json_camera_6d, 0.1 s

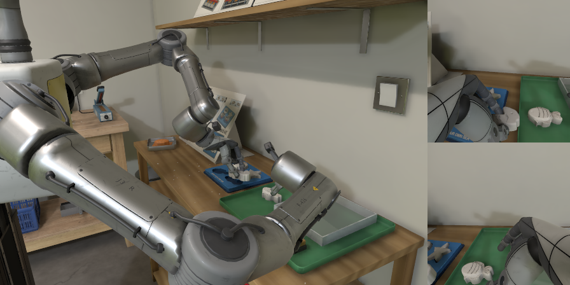R 204 131 907, -28 48 83, 90 -17 41, 37, tips 13 14 134, 16 87 136, 7 47 80, -11 44 71. L 81 94 1010, 43 90 3, -53 28 -80, 9, tips 16 -33 133, 17 -69 135, 7 -48 68, -11 -47 60. Base. Camera 480, -4 -95 -31
{"right": {"position": [0.204, 0.131, 0.907], "rotation": [-0.341, -0.858, 0.384, 0.896, -0.174, 0.409], "gripper": 0.037, "thumb": [0.013, 0.014, 0.134], "index": [0.016, 0.087, 0.136], "middle": [0.007, 0.047, 0.080], "ring": [-0.011, 0.044, 0.071]}, "left": {"position": [0.081, 0.094, 1.010], "rotation": [0.731, -0.331, -0.596, -0.529, 0.276, -0.802], "gripper": 0.009, "thumb": [0.016, -0.033, 0.133], "index": [0.017, -0.069, 0.135], "middle": [0.007, -0.048, 0.068], "ring": [-0.011, -0.047, 0.060]}, "base": [0.000, 0.000, 0.000]}

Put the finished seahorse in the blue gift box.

{"right": {"position": [0.205, 0.131, 0.907], "rotation": [-0.341, -0.858, 0.384, 0.896, -0.173, 0.408], "gripper": 0.037, "thumb": [0.012, 0.015, 0.134], "index": [0.016, 0.088, 0.136], "middle": [0.006, 0.047, 0.079], "ring": [-0.011, 0.044, 0.071]}, "left": {"position": [0.071, 0.084, 1.044], "rotation": [0.650, -0.291, -0.702, -0.656, 0.252, -0.711], "gripper": 0.000, "thumb": [0.017, -0.042, 0.131], "index": [0.018, -0.060, 0.133], "middle": [0.007, -0.048, 0.068], "ring": [-0.011, -0.047, 0.060]}, "base": [0.000, 0.000, 0.000]}
